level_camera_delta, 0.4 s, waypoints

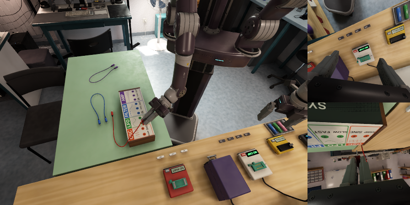R -18 630 364, -70 50 -51, 60 3 -80, 11. L 516 501 305, 0 100 0, 95 0 -32, 94. Base. Camera 765, 3 79 61, 100 -4 0

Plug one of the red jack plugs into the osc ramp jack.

R507523472497496497489 L500500501 B500500501
